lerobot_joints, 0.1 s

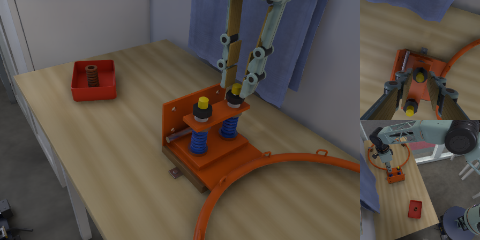R joints -49 57 61 0 62 131, 689 757 181, 0 0 -100, 99 14 0, 33. Torso joints 160. Camera 1007 358 465, -61 50 -62, 60 80 5
{"j1.pos": -49.0, "j2.pos": 57.0, "j3.pos": 61.4, "j4.pos": -0.2, "j5.pos": 61.8, "j6.pos": 131.3, "grip.pos": 19, "t1.pos": 159.9}

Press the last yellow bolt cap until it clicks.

{"j1.pos": -49.0, "j2.pos": 56.5, "j3.pos": 60.7, "j4.pos": -0.2, "j5.pos": 63.1, "j6.pos": 131.3, "grip.pos": 19, "t1.pos": 160.0}
